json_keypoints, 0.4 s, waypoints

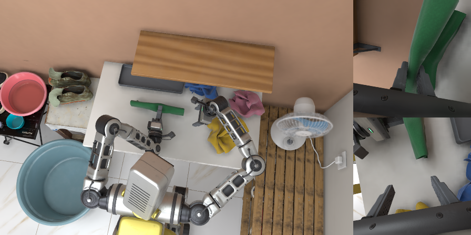R 491 -152 896, 0 42 -91, 100 0 0, 74. L 519 32 853, 100 1 -3, -3 0 -100, 19. Base. Camera -19 -168 2320, 32 7 -94, 16 -99 -2
{"right": {"points": [490.8, -203.1, 1004.6, 443.8, -152.4, 895.8, 537.8, -152.4, 895.9]}, "left": {"points": [398.6, 31.0, 856.8, 517.9, 31.8, 833.3, 519.2, 31.7, 872.2]}, "base": [0.0, 0.0, 0.000]}

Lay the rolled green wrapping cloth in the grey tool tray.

{"right": {"points": [507.6, -178.9, 974.3, 462.6, -128.1, 865.5, 552.7, -128.2, 865.5]}, "left": {"points": [399.2, 31.4, 856.7, 518.5, 32.2, 835.1, 519.7, 32.1, 870.4]}}
